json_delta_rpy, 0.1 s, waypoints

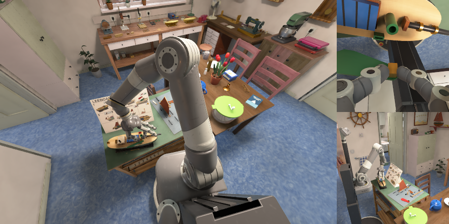R 324 263 181, -36 -21 -91, 19 -97 15, 9, tips 0 -18 175, 30 107 171, 0 15 178, -30 98 175. Camera 11 142 870, 56 -11 -82, -20 -98 0

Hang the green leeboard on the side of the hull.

{"arm": {"position": {"x": -1.5, "y": 26.0, "z": -40.8}, "rotation": {"roll": -2.0, "pitch": 5.8, "yaw": -8.8}, "grip": 0.00, "thumb": {"thumb_x": 0.0, "thumb_y": 10.7, "thumb_z": -3.9}, "index": {"index_x": 0.0, "index_y": -0.2, "index_z": 0.1}, "middle": {"middle_x": 0.0, "middle_y": -16.7, "middle_z": -7.1}, "ring": {"ring_x": 0.0, "ring_y": -0.1, "ring_z": 0.1}}}
